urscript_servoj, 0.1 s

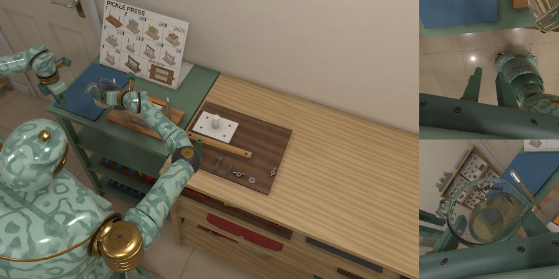R joints 95 2 -86 76 -84 31 3, 529 236 173, 10 92 -39, 81 -30 -50, 85. L joints 131 72 -101 122 -116 126 -4, 398 329 187, -1 0 -100, -19 -98 0, 25. Torso joints 259. Base. Camera -49 -560 1123, 51 29 -81, 52 -85 2
servoj([1.6596, 0.0361, -1.5007, 1.3338, -1.4728, 0.5450, 0.0495]) # right
rq_move(58) # right
servoj([2.2892, 1.2531, -1.7557, 2.1281, -2.0325, 2.1922, -0.0744]) # left
rq_move(197) # left
set_torso([0.259])
set_base([0.000, 0.000, 0.0000])

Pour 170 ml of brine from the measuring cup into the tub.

servoj([1.6188, 0.0396, -1.4670, 1.3260, -1.4334, 0.5488, 0.0157]) # right
rq_move(82) # right
servoj([2.2895, 1.2538, -1.7556, 2.1297, -2.0327, 2.1926, -0.0736]) # left
